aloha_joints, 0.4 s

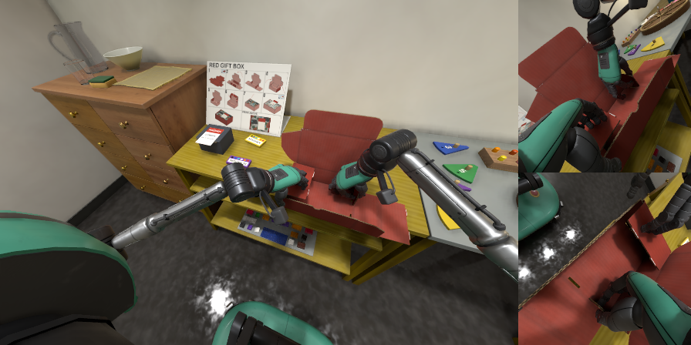R joints 59 24 -51 91 48 -90 -50, 548 -98 762, 24 -47 -85, 1 88 -48, 25, tips 16 41 124, 21 56 124, 3 105 125, -12 107 122, -28 104 102. L joints 22 44 -33 131 26 -59 23, 463 83 796, 21 -13 -97, -82 51 -25, 65, tips 15 -8 124, 21 -87 125, 4 -89 125, -13 -87 121, -28 -89 109. Torso joints 180. Base. Camera 165 33 1223, 60 30 -74, 37 -92 -8
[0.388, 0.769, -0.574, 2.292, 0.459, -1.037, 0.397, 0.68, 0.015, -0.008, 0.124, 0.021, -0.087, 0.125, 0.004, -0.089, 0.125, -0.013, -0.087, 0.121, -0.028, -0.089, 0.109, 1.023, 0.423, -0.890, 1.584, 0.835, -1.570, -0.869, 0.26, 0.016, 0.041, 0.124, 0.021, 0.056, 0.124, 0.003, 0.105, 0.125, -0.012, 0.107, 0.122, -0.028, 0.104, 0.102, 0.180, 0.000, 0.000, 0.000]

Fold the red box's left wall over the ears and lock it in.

[0.489, 0.925, -0.602, 2.170, 0.959, -0.819, -0.029, 0.65, 0.015, -0.008, 0.124, 0.021, -0.087, 0.125, 0.004, -0.084, 0.125, -0.013, -0.088, 0.121, -0.028, -0.089, 0.109, 1.033, 0.407, -0.914, 1.540, 0.820, -1.577, -0.884, 0.10, 0.015, 0.063, 0.115, 0.021, 0.048, 0.121, 0.007, 0.109, 0.125, -0.012, 0.107, 0.122, -0.028, 0.104, 0.103, 0.179, 0.000, 0.000, 0.000]
